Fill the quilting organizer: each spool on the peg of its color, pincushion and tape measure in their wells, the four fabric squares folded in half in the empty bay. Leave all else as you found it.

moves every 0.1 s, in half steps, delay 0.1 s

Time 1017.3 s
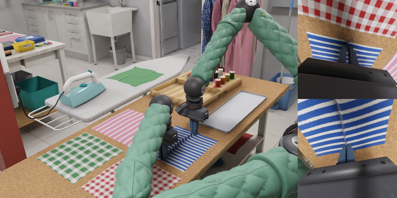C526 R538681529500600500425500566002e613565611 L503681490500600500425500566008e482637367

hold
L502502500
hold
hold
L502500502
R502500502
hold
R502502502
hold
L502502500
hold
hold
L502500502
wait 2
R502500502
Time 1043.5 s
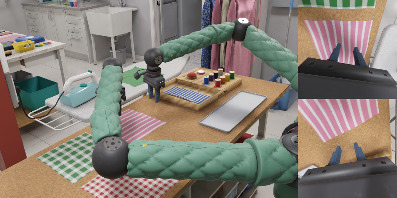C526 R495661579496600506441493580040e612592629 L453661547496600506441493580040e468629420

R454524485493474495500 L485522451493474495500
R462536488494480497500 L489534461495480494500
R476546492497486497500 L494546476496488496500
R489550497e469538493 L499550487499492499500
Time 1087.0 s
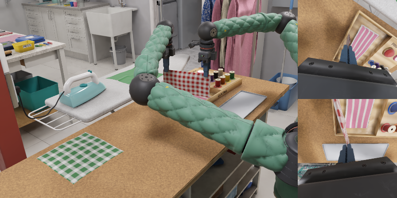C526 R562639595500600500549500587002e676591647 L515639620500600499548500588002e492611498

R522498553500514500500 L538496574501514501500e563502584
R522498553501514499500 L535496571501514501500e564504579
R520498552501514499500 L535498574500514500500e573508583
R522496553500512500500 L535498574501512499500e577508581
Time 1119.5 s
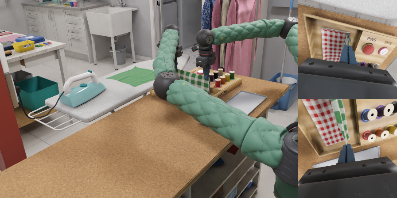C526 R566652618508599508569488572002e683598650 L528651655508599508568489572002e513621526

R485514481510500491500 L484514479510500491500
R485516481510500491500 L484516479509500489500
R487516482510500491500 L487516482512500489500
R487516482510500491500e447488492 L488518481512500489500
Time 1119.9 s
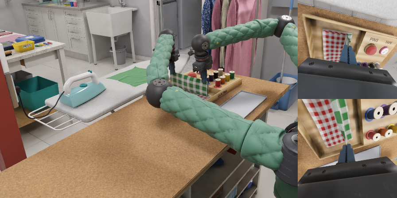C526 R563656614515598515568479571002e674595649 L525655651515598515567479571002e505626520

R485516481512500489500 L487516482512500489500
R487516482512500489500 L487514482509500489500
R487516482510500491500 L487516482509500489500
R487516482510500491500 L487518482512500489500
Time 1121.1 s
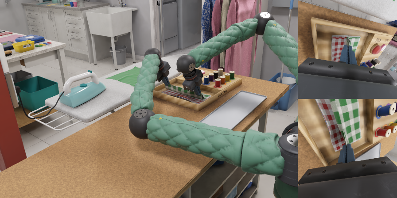C526 R554668605535586537559449562002e645588642 L516668642535586537559450563002e487648499

R487514482510500491500e441474467 L488516481512500489500
R487516482510500491500 L487516482512500489500
R487516485510500491500 L488516484510500491500
R489516485509500492500 L489514485509500492500
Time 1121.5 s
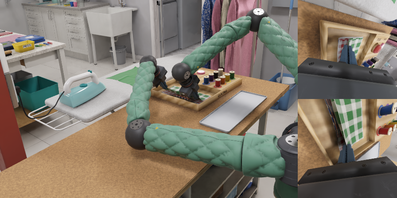C526 R551672602541580543556440558002e634582635 L513671638541580543555441559002e484655492

R492510488506500495500 L491508487507500493500
R495504488504500496500 L495506491506500495500
R497500494
L500498497
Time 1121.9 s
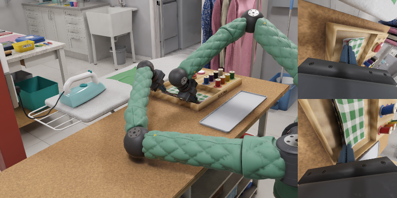C526 R550674600544577546553436556002e627582632 L512674637544577547553436556002e482660488

R500498497
hold
R500498497500500500512 L500496497500500500512
hold
hold
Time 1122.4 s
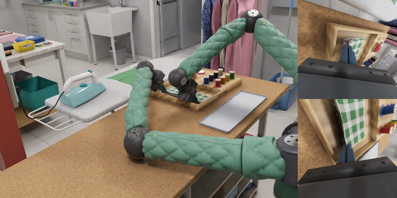C526 R549675600544577546553436555003e627582632 L511674637544577547552436556002e482661488

hold
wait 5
L501496499
hold
hold
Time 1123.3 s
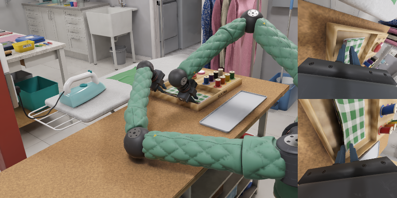C526 R550675600544577546553436555014e627582632 L511674637544577547552436556014e482661488

hold
R497492494 L499492493
R493488490 L495488488
R488480484 L488480484
R484474479 L484474479
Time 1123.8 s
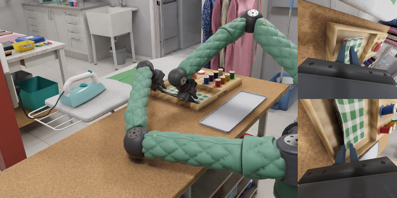C526 R549674600544577546553436556014e626582631 L511673636544577547552436556014e482661487

R483468478e474490480 L483466478
R483464478e475472469 L483462478
R483460478e475456458 L483460478
R484460479e476464462 L483460478
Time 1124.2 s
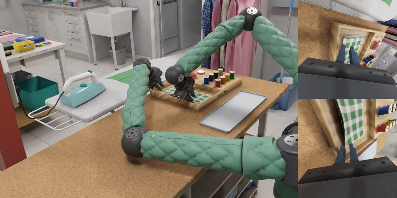C526 R545668596545577546553436556014e623578627 L508667632544577547552436556014e480658485

R484464479e478484476 L484464479
R487468482 L485468484
R489474488 L489476488
R493482490 L495480491
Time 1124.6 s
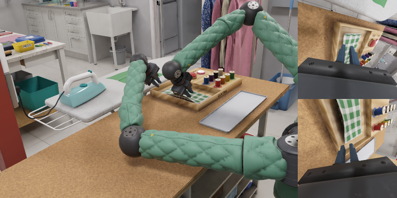C526 R542661592545577546553436555014e621571621 L504661628544577547552436556014e479655482

R497490494
L500494497
R501496499
hold
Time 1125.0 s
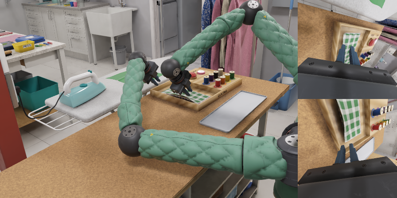C526 R541659591544577546553436555014e621570620 L503658628544576547552436556014e478654481

hold
hold
R503498500
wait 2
R503498497
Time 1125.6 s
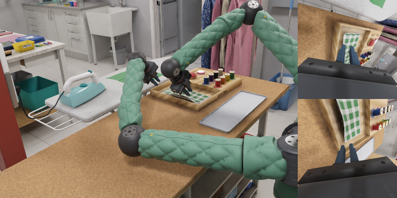C526 R541659591544577546553436555014e621570620 L503659628544577547552436556014e478654481

hold
hold
R500496503499500501486 L499494490499498501500
R500498506497500503500 L495492483494496503500
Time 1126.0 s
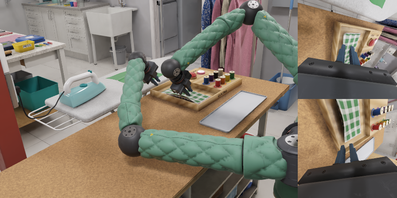C526 R541659591544577546553436555014e621570620 L503659628544577547552436556014e478654481

R499498511494500508500 L489488470493494504500e494486487
R499498517491498511500 L484486458488492505500e490480474
R500498524487500512500 L476484444485486508500e486474467
R499500528484500515500 L472482434481484509540e486472464
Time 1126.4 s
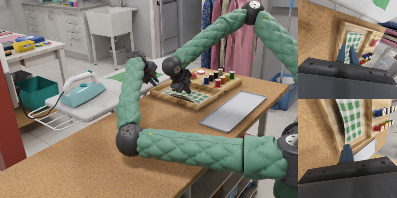C526 R541659593541581543556441558000e625571623 L500657622540580545552440561014e476651477

R497498532482500519500 L468478423480482510540e484468455
R496498534481500520500 L467478419480482510540e485466454
R496498534479500519500 L466476418480480510540e487464453
R496498534479500519500 L464476419477480510540e491462460
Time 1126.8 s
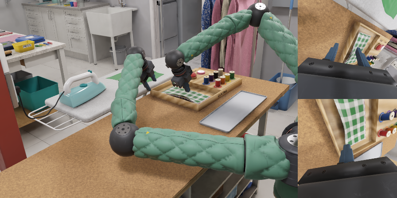C526 R540660600531589533562455565000e635576631 L494654608529588538547452574062e473643466

R497498532481500520500 L466476418477482510528e492466461
R497498532481500520500 L466476418477482510500e493470463
R496500534482500519500 L466476418478482509500e495468464
R494504532481500517500 L466478418480480510500
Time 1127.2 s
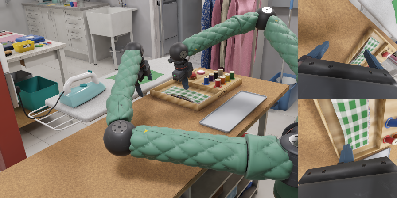C526 R539660607518597519567474570000e646582639 L487649591518595527538468587110e470634456

R494510529479500519500 L466476418478480512500
R493516525479500519500 L467474419478482512500
R495522521485500516500 L468476421478482509500e499474469
R496526517491498511500 L468478423480482508500e500470467
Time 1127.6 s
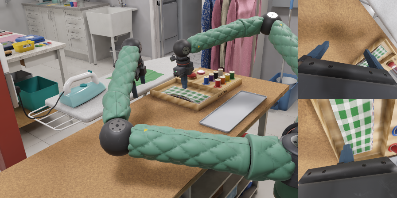C526 R537662613505600505569493572000e656591645 L479645575508599515528484595110e469628446

R498524510 L473480432483484508500e503460470
R500520503499500501500 L478484447485488508500e505458476
R499514499 L488486463490492507500e505468487
R501508499 L493490474493494504500e503486497
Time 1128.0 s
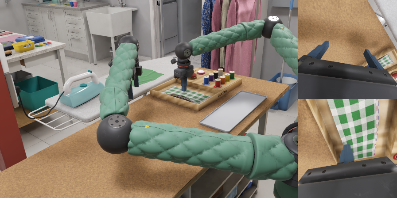C526 R537667616500600501569499573000e658595648 L474642561501600503517497598110e470619438

R501502499 L496496487e501498507
hold
L501496499
hold
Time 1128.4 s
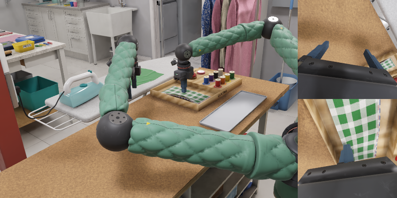C526 R537669616500600501569499573000e658596648 L472641558500600500515500599110e470616436

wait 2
R501500499
R501502499
R501504499
R500506497
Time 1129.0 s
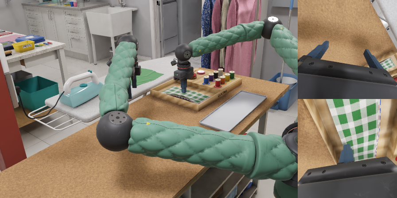C526 R537669616500600501569499573000e658596648 L472641558500600500515500599110e470616436

R500508497
R501508499
R501508499
R501508499
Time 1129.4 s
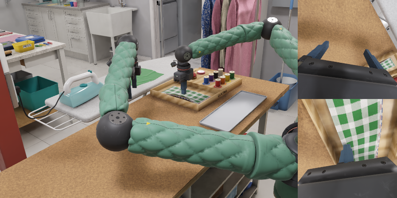C526 R536671616500600501569499573000e658597648 L472641558500600500515500599110e470616436

R501508499
R501506499
R501506499
R500506497
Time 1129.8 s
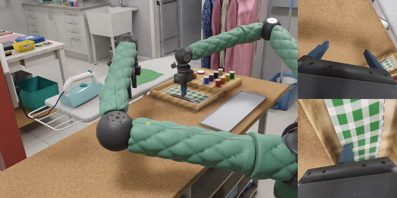C526 R537674616500600501569499573000e658598649 L472641558500600500515500599110e470616436

R500508497
R501508499
R501506499
R501504499
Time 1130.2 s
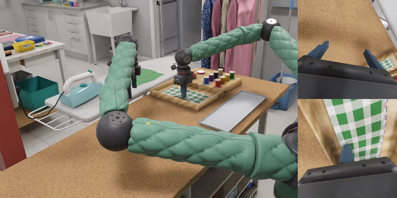C526 R537676616500600501569499573000e657599649 L472641558500600500515500599110e470616436

R503502497
R501500499
hold
hold
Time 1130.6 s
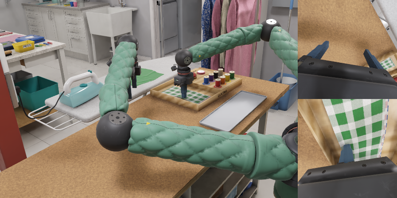C526 R537677616500600501569499573000e657600649 L472641558500600500515500599110e470616436

hold
R503500497
R503502497
R501504499e486504499
Re486504499
hold
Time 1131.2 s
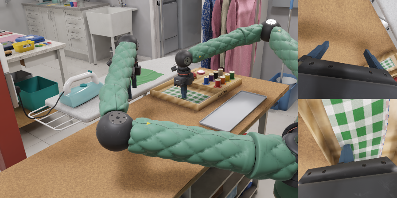C526 R537678616500600501569499573000e657600649 L472641558500600500515500599110e470616436

R501498499
hold
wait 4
R500490497
R500482497
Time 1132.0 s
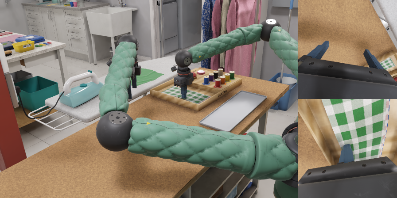C526 R537678616500600501569499573000e657600649 L472641558500600500515500599110e470616436

R500470497
R501460499
R501444499
R503436497
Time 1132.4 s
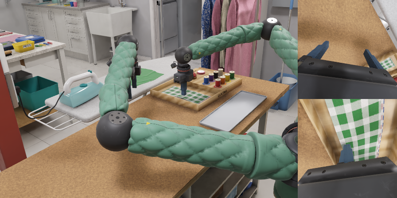C526 R536672616500600501569499573000e658598648 L472641558500600500515500599110e470616436

R506430495
R512428492499500501540e502476490
R523432484499500501540
R534438478500500500540
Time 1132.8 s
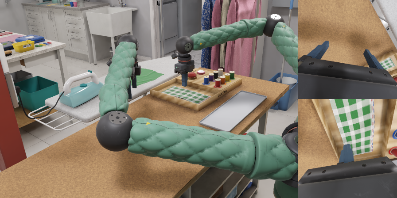C526 R538658615500600500569500573000e660593647 L472641558500600500515500599110e470616436

R547450471500500500540
R552462468500500500540
R560468465499500499540
R560470462499500499540e531492499
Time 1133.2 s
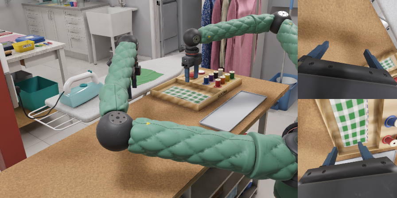C526 R547649609499600500569500573074e668590646 L472641558500600500515500599110e470616436

R560470462500500500527
R557472462
R557472464
R551474467
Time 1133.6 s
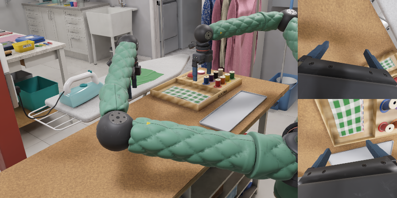C526 R559643602499600500569500573110e677588646 L472641558500600500515500599110e470616436

R545476472
R537480475e516496496
R526486481e509496498
R518490487e501498499
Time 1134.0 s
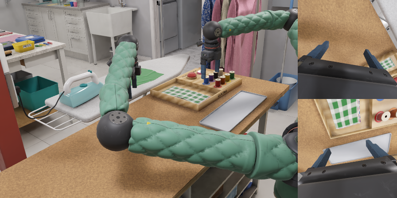C526 R568640597499600500569500573110e684587645 L472641558500600500515500599110e470616436

R509494492
hold
hold
hold
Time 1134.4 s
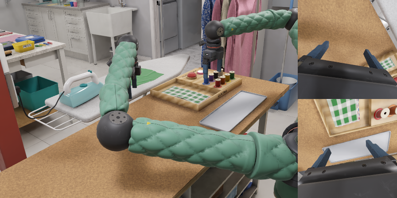C526 R569639596499600500569500573110e686586645 L472641558500600500515500599110e470616436

hold
hold
hold
hold
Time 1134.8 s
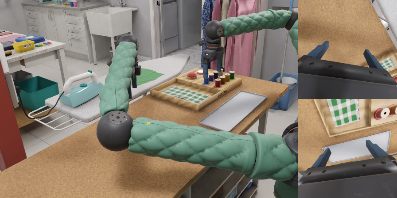C526 R570639596500600500569500573110e686586645 L472641558500600500515500599110e470616436

hold
hold
hold
hold
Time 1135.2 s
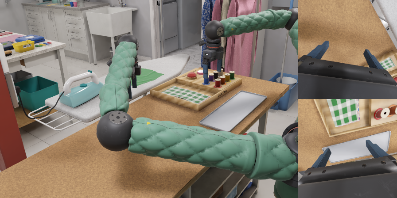C526 R569639596500600500569500573110e686586645 L472641558500600500515500599110e470616436

done
